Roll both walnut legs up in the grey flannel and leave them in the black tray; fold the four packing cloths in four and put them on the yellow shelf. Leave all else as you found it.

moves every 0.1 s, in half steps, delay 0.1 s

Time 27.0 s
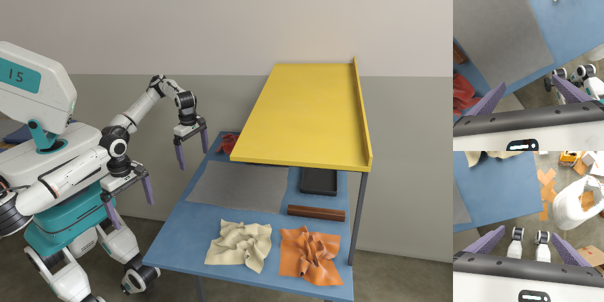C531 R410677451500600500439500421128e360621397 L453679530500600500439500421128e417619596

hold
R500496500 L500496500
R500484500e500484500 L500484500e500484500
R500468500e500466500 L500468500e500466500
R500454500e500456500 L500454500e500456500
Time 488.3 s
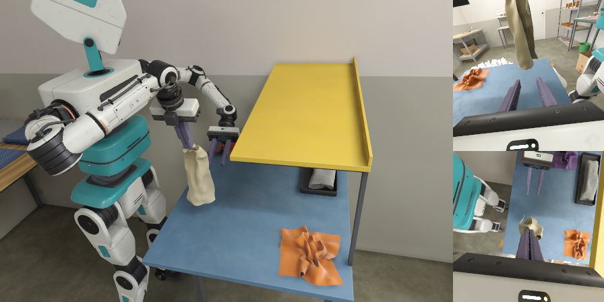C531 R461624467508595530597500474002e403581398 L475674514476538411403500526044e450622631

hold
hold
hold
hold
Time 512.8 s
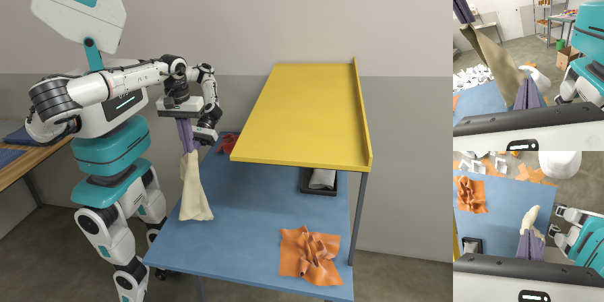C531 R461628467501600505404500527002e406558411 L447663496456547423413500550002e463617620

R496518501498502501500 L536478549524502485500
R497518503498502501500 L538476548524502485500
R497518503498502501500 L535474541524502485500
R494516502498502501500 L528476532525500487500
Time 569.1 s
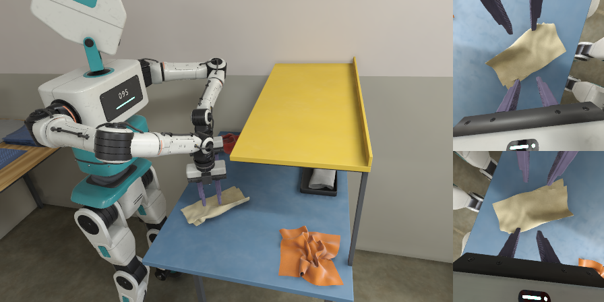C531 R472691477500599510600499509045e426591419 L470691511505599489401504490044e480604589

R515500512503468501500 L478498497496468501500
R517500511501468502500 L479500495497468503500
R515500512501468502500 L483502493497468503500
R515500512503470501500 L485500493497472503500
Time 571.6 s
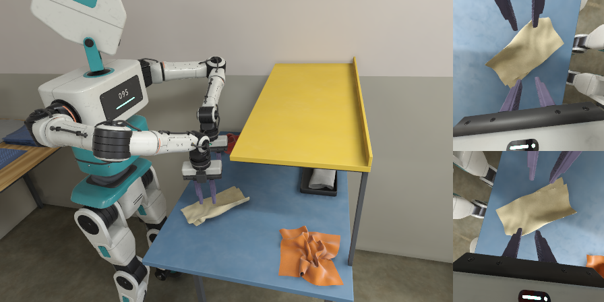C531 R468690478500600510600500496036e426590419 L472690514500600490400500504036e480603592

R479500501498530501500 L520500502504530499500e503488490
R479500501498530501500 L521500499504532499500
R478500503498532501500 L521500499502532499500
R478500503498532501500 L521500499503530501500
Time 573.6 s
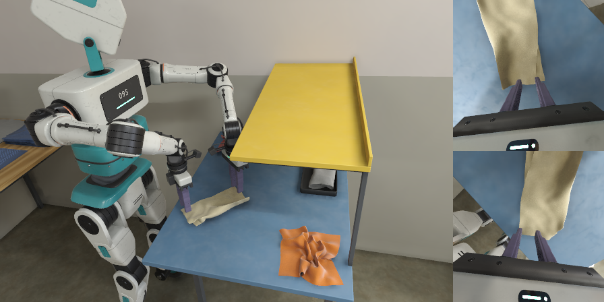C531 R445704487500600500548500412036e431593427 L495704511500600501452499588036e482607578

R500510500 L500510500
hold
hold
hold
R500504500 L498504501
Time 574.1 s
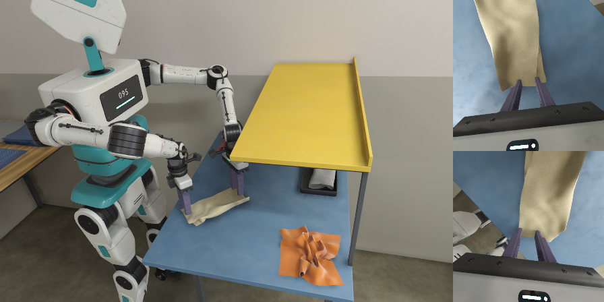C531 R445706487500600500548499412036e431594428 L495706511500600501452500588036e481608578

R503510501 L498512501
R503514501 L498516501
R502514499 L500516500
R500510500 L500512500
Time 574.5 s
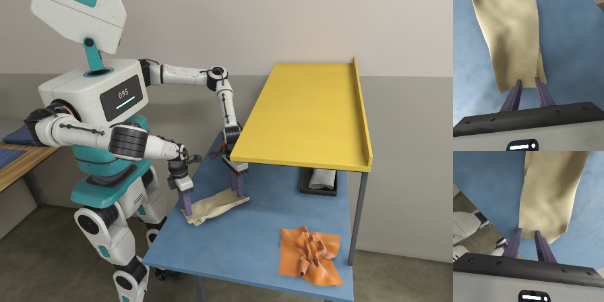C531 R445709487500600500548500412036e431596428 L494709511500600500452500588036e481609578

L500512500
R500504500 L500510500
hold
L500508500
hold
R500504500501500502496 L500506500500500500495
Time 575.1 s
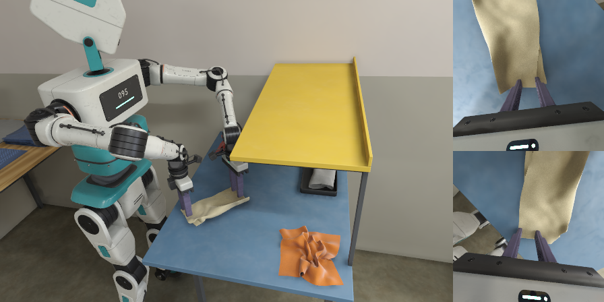C531 R445709487501600499548499412036e431596429 L494709511500600500452500588036e481610577

hold
hold
L501508502
hold
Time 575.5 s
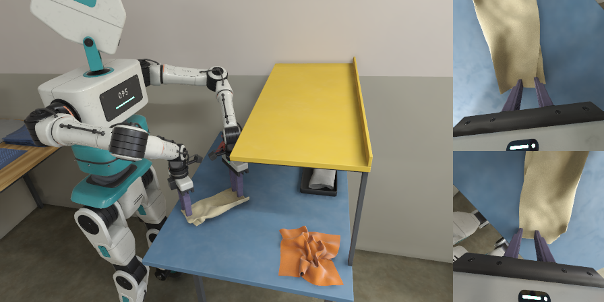C531 R445709487500600499548499412032e431596429 L494709511500600500452500588032e481610578

R500506500
hold
hold
hold
R500504500
L501506502
hold
L501508502
hold
hold
R500506500
hold
hold
hold
R498504501
hold
hold
R500506500 L501506502
hold
hold
L501508502
R500504500
hold
hold
hold
R500506500
hold
hold
R498504501
hold
R500506500
hold
L501506502
hold
L501508502
hold
R500504500
hold
hold
R500506500
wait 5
R498504501502500499495 L501508502500500500495
hold
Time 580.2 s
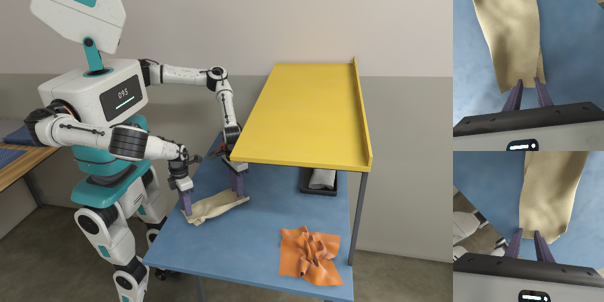C531 R445709487500600499548499412032e431597429 L494709511500600500452500588032e481610578

R500506500501500502495 L501508502502500499495
R500506500501500502504
R498506501503500501490 L501506502
R498506501503500501497 L499506503501500502500
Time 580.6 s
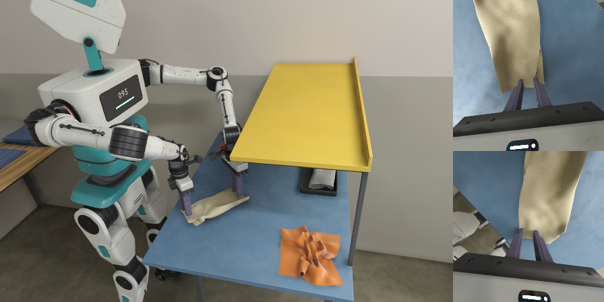C531 R445709487500600499548499412027e431596429 L494709511501600500452500588027e481610577

R498506501501500502505 L501508502501500502497
hold
L499506503500500500509
hold
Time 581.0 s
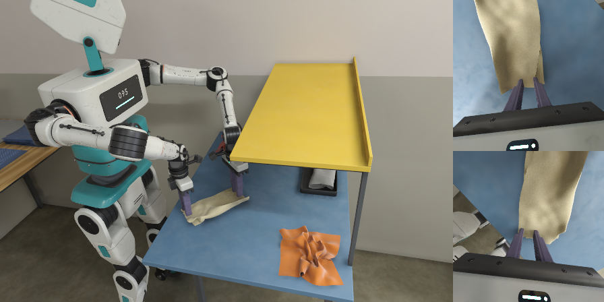C531 R445709487500600499548499412027e431597429 L494709511500600500452500588027e481610577

R500506500500500500495 L499508503500500500497
hold
L499506503
L501506502503500501500
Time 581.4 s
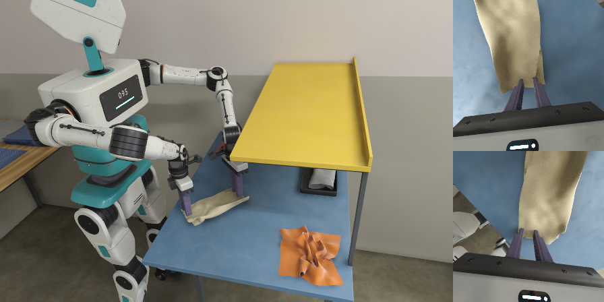C531 R445709487500600499548499412022e431597429 L494709511501600500452501588026e481610578

hold
hold
R498504501503500501495 L501506502500500500494
R498506501
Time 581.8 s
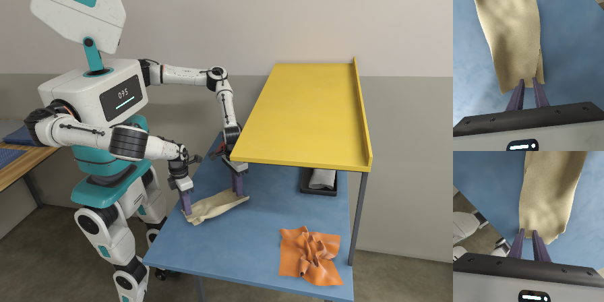C531 R445709487500600499548499412022e431597429 L494709511500600500452500588022e481610577

hold
hold
R498506501501500502495 L499506503500500500495
hold
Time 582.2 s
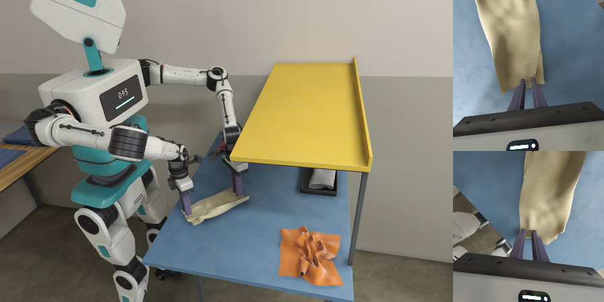C531 R445709487500600500548499412017e431597428 L494709511500600500452500588017e481610578

hold
R497506499500500500500
R497506499500500500493 L501508502503500501494
R498506501500500500494 L501508502501500502494
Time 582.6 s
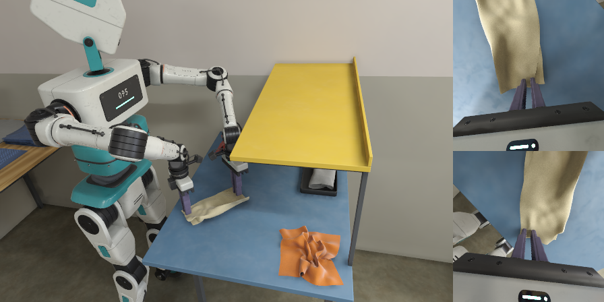C531 R445709487500600500548500412013e431597428 L494709511501600500452501588012e481610578

R499506498501500502495 L501506502500500500495
hold
hold
L500508500
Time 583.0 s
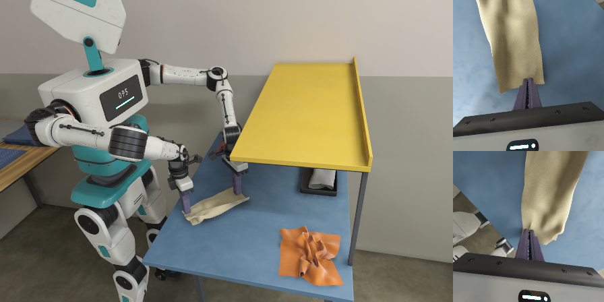C531 R445709487500600500548500412003e431597428 L494709511500600500452500588003e481610578

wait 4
L501506502
R499508498
hold
hold
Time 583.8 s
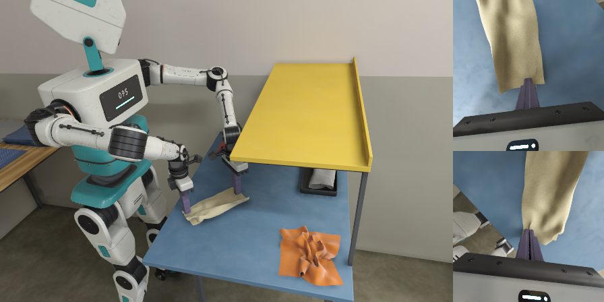C531 R445709487500600500548500412002e431597428 L494709511501600500452500588000e481610578

L500500500
L500498500
L500494500
L500488500500500500540
L502488499500500500540
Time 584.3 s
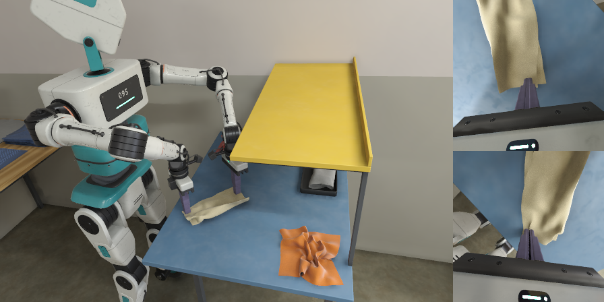C531 R445709487500600500548500412002e431597428 L494708511500600500452500588000e481610578

L502492499500500500540
L503496497500500500540
L503498497500500500521
L502498495
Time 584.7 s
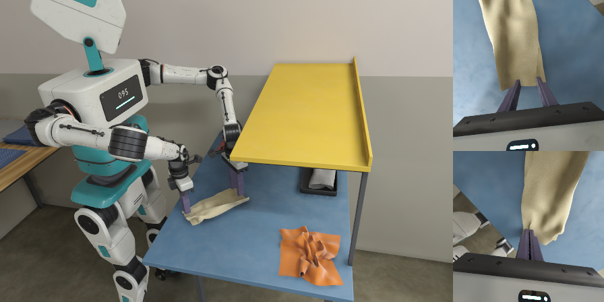C531 R445709487500600500548500412002e431597428 L494706510501600500452500588046e481609578

L502498495
L502500495
hold
L502504499
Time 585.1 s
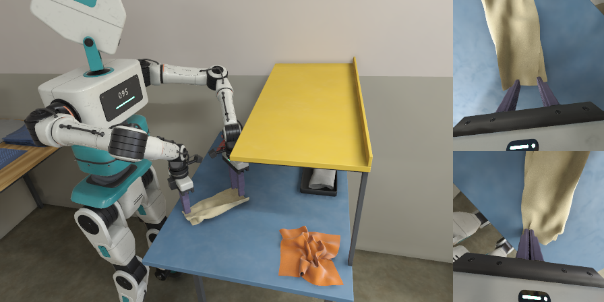C531 R445709487500600500548500412002e431597428 L495705509501600500452500588046e481609577

L502508499
L500510500
L500510500
hold
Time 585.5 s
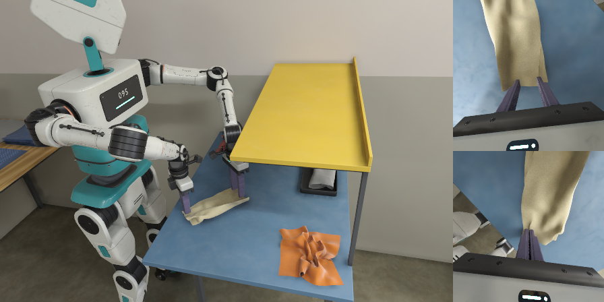C531 R445709487500600500548500412002e431597428 L495707510500600500452500588046e481609577

hold
hold
L501504497
L501510497
L501516497
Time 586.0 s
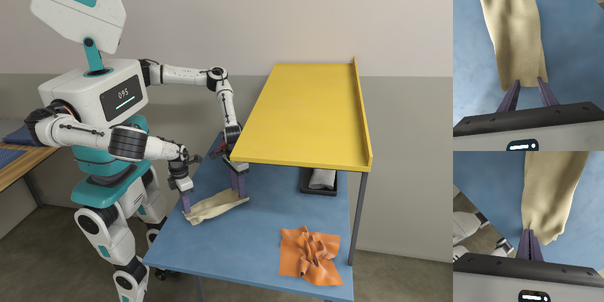C531 R445709487500600500548500412002e431597428 L495707509501600500452500588046e481610577

L500516500
L501518502
L501516502
L501514502
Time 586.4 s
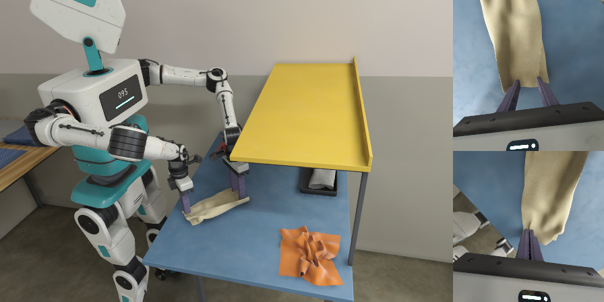C531 R445709487500600500548500412002e431597428 L495709509501600500452500588046e481611576

L501512502
hold
hold
L501510502501500502495
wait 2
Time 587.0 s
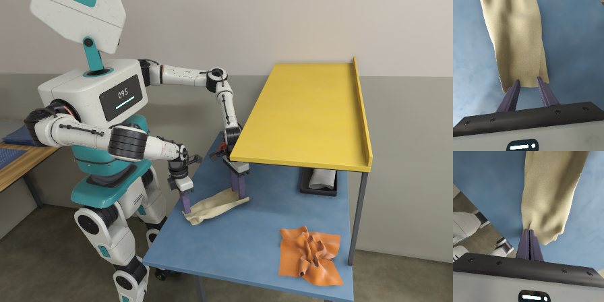C531 R445709487500600500548500412002e431597428 L495709509500600500452500588046e481611576

hold
hold
L499512503
L499512503502500499495
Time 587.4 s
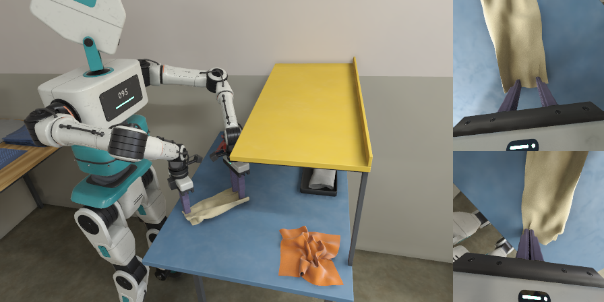C531 R445709487500600500548500412002e431597428 L495709509500600500452500588041e481611576

hold
hold
hold
L499512503501500502494
hold
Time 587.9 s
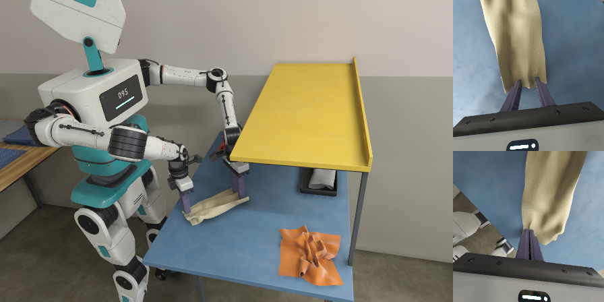C531 R445709487500600500548500412002e431597428 L495709509501600500452500588037e481611576

hold
hold
L499510504500500500495
L499512504
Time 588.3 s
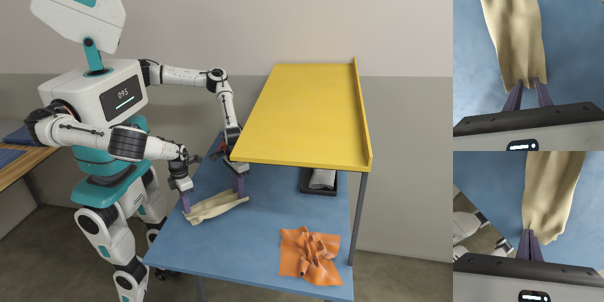C531 R445709487500600500548500412002e431597428 L495709509501600500452500588027e481611576

hold
hold
L499512504503500501495
hold
L499512503501500502497
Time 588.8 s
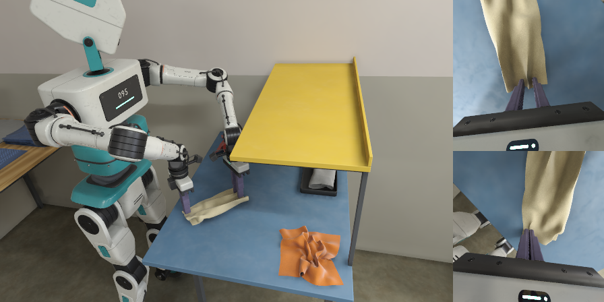C531 R445709487500600500548500412002e431597428 L495709509501600500452500588023e481611576

hold
L498512505502498499497
hold
L498512505501500502500
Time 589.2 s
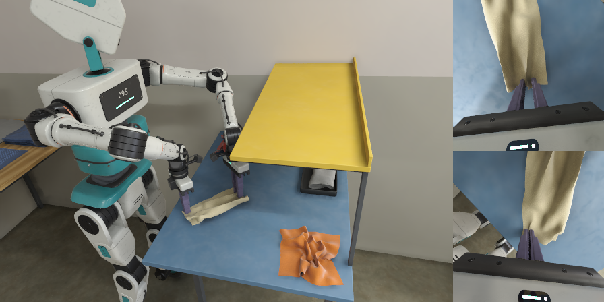C531 R445709487500600500548500412002e431597428 L495709509501600500452501588018e481611576

L498512505501500502497
L498512505503500501494
hold
hold
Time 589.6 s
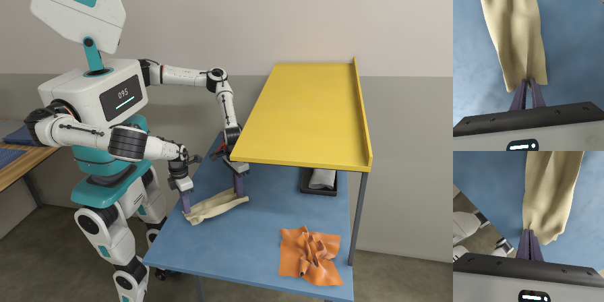C531 R445709487500600500548500412002e431597428 L495709509501600500452500588013e481611576

hold
L499514503501500502494
L499514503501500502494
L499512504
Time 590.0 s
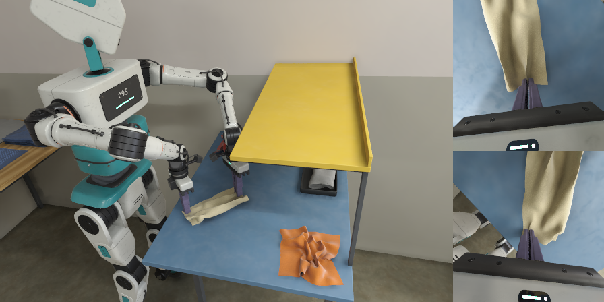C531 R445709487500600500548500412002e431597428 L495709509501600500452500588004e481611576

hold
hold
hold
hold
hold
hold
hold
hold
hold
L499514504
hold
L499512504
hold
hold
hold
hold
hold
hold
hold
hold
L499514504
hold
L499512504
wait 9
L499514504
hold
L499512504
hold
hold
hold
hold
hold
hold
hold
hold
L499514504
hold
L499512504
hold
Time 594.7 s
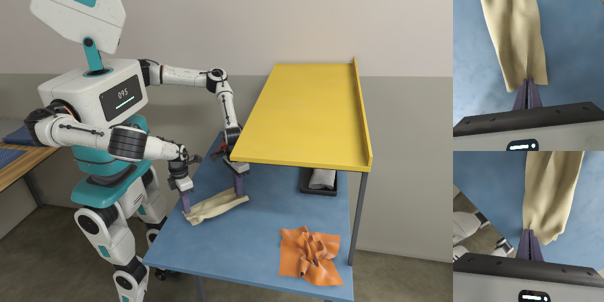C531 R445709487500600500548500412002e431597428 L495709509500600500452500588004e481611576

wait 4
R499504498
R499500498 L499510504
R499498498 L499508504
R500494500 L499504504
R502488499 L499498504
R502482499500502500500 L499488503500500500495
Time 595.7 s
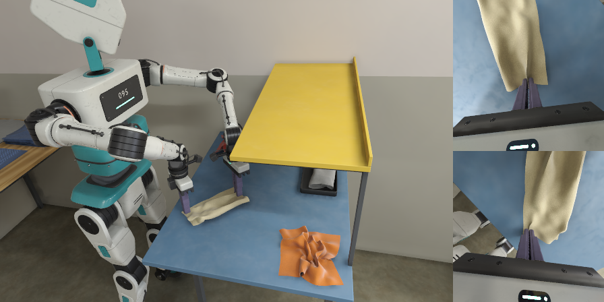C531 R445708487500600500548500412002e431596428 L495709509500600500452500588004e481611576

R503474497500504500500 L498474505500502500500
R504464494500504500500 L494462508500504500500
R507454491499498498500 L492454513500498500500
R509448488499488496500 L489448517498488501500
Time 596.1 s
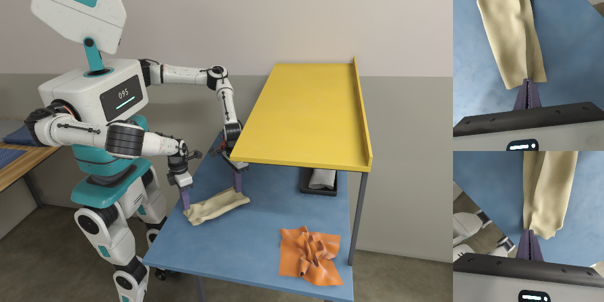C531 R445702486500600500546500411002e430592426 L495703510500600500453500589002e481608579

R510444486499480496500e487454488 L486442522496480501500
R514438485499476496500 L482438527494476502500
R514436485496474495500 L483436529494474500500e493462551
R516436486496472495500 L484436527494472500500
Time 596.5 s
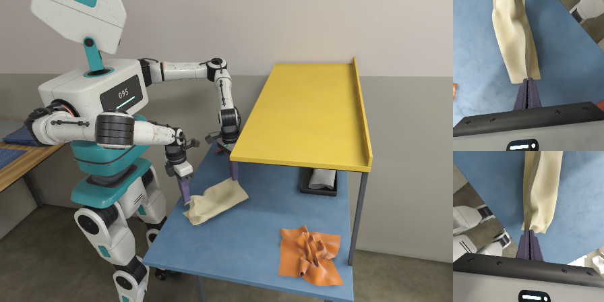C531 R448689483503600499558497418002e427583423 L492691515501600497442503582002e481602588

R523436486495472493500 L487436524493472498500
R526436484494474489500 L491436522492474494500
R529436486493474487500 L492436520491474493500
R535434486493472487500e478458493 L494436519489474493500
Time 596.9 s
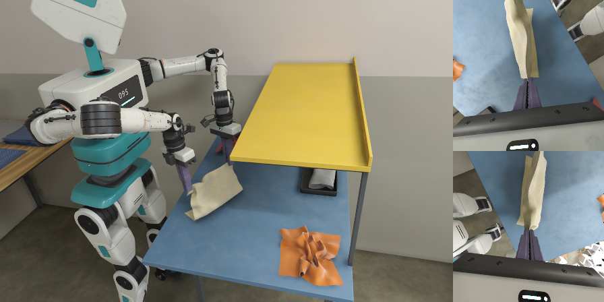C531 R452677481508600498571492430002e422574419 L489678520504600492429508570002e478595600

R539438484493472487500e479460495 L497436516488474491500
R542440485493474486500 L498440513490474491500
R542444485492476484500 L503444509492476488500
R545446484492476484500 L508448506491478486500
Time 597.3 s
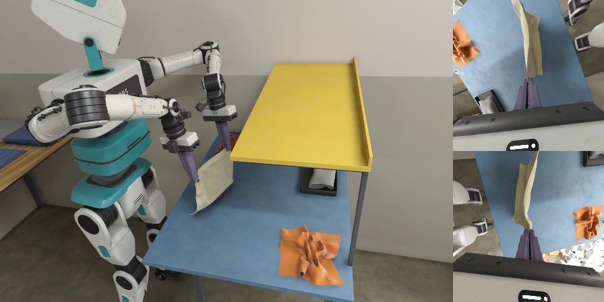C531 R461661477521598496584480449002e417566417 L488662524514598484416520551002e474590609

R550450485493478481500 L511450502490478484500
R550454487495478480500 L515454501490478482500
R550458487493480481500 L517458500492482482500
R547464488494482483500e488488496 L516466498492484484500
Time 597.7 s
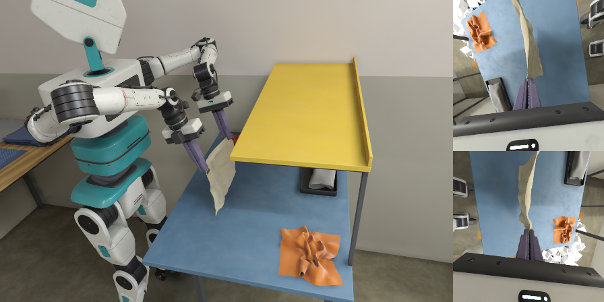C531 R471650474534594496588467465002e413562415 L490651525528594481412534534002e471587613

R535474492495488487500 L514476497495488487500
R525484493497492491500 L510484499497492492500
R513492495498496494500 L506492498499494496500
R504498499 L502498499e500494500
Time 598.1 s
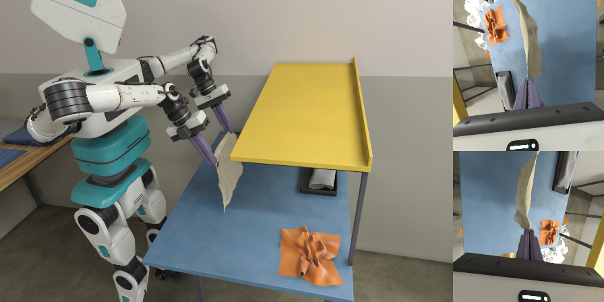C531 R479644472544590496587457475002e411560414 L493646524539590480413543525002e471585613

Le499492503
hold
L500500500
hold
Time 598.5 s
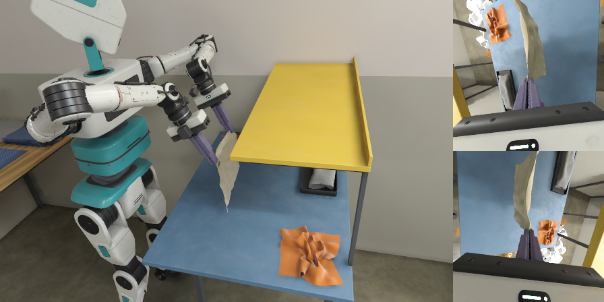C531 R479644472545589496587456476002e411560414 L493645524540590481413544523002e471584612

hold
hold
hold
hold
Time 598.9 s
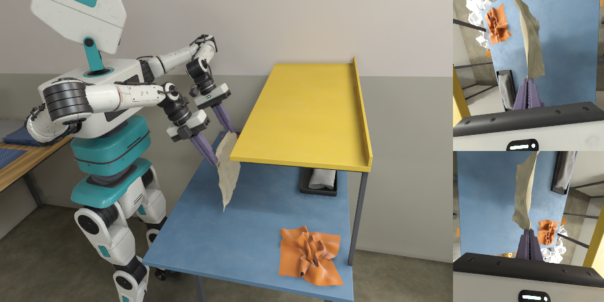C531 R479644472544590496587456476002e411560414 L493645524540590481413544524002e471584612

hold
hold
hold
hold
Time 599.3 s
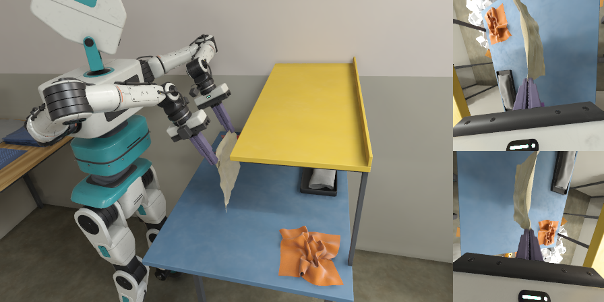C531 R479644472544590496587456476002e411560414 L493645524540590481413544524002e471584612

hold
hold
hold
hold
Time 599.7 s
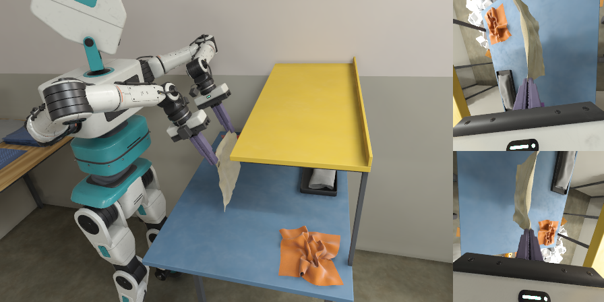C531 R479644472544590496587456476002e411560414 L493645524540590481413544524002e471584612

hold
hold
R518504496501500496500 L516502497499500496500
R535508492499500490500 L535506490497500491500
R549514487497498486500 L550512485495500487500
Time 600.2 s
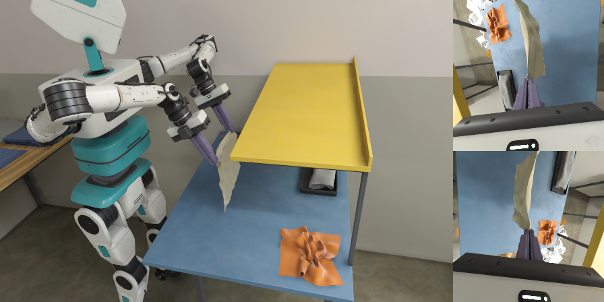C531 R481644471546589496586455476002e411561414 L495645524541589480414545523002e471584612

R557518487496498482500 L558514484494500483500
R558522484495500480500e518516510 L558518484495502479500
R550524487495500479500 L552520484494502477500
R537524491494500477500 L538522489492500477500
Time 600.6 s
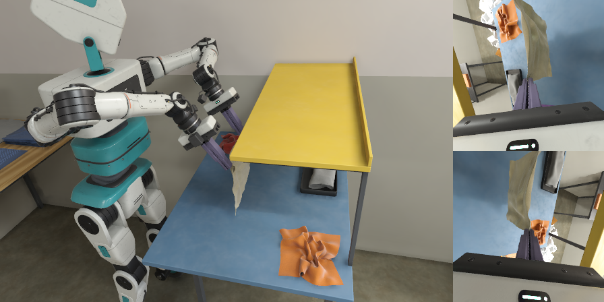C531 R492648468555583494580445478002e415565415 L506648521551583477420555522002e472588611

R523526494495500479500 L525524493493500479500
R508530499499500490500 L508528497497500491500
R494536502501500502500 L494534500501500502500
R489538504501500508500 L486538503503500508500
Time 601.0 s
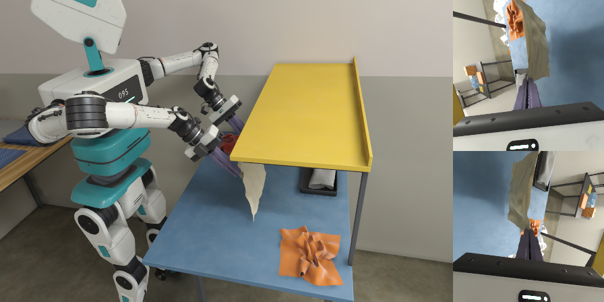C531 R498654467566575492572434480002e418570416 L512654519561575474427566520002e473593611

R482540504501500510500 L483540506503500509500e502506499
R475542507505500513500 L475544509503500514500e503504497
R465546510505500520500 L467546509504500518500
R457550511505500521500 L457550511507500521500
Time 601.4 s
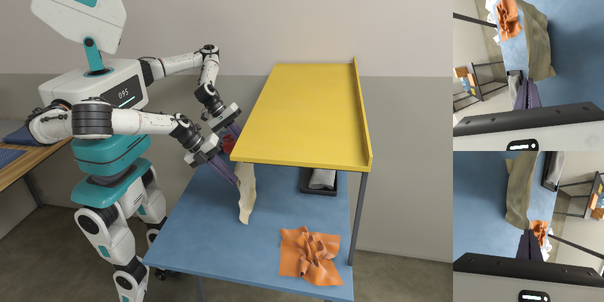C531 R494663468560580493577440479002e420574416 L508663520555580476423560521002e473594610

R451550513505500520500e508512504 L450550513507500521500
R445552513505500520500e508512506 L444550515507498521500
R444550515503500520500 L444550515507498519500
R444550515503500522500 L444550515507500521500
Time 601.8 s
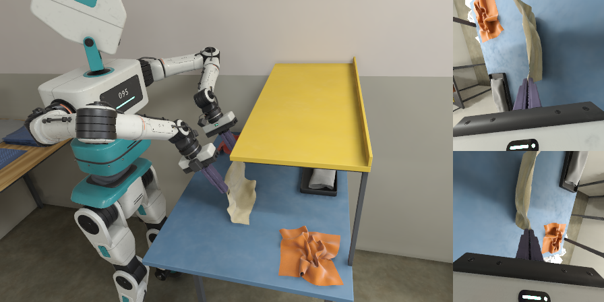C531 R484674471547588496585453477002e421576416 L498674523543588480415546523002e474597609

R446550515505502521500 L446550515507500521500
R446550515505502521500 L446552515508500523500
R446552515506500523500 L446552515508500523500
R446552515506500523500 L446552515506500523500
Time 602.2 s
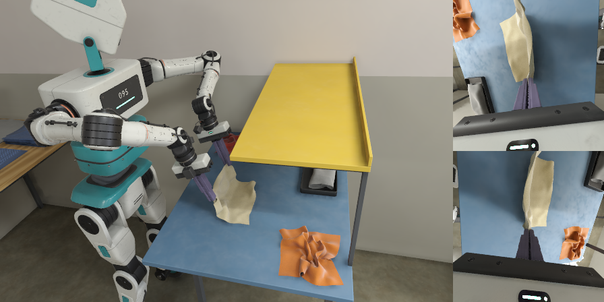C531 R473683474535594498591466475002e423582417 L487683526531594484409534525002e474601608

R446550517504500524500 L448550514506500523500e503512490
R448544516504500524500e512522509 L448544514508500523500
R450538513506500523500 L450536513507500521500
R450528513505500521500 L450528513507500521500
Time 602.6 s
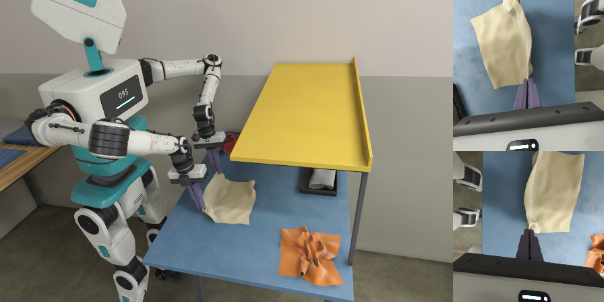C531 R460695477515599502595486474002e425588418 L474696529512599491405514526002e475604606

R451522513503500522500 L451522513507500521500
R455516511503500522500 L455516511508500523500
R460514512503500522500 L460514512507500521500
R475514507503500516500 L475514507505500515500
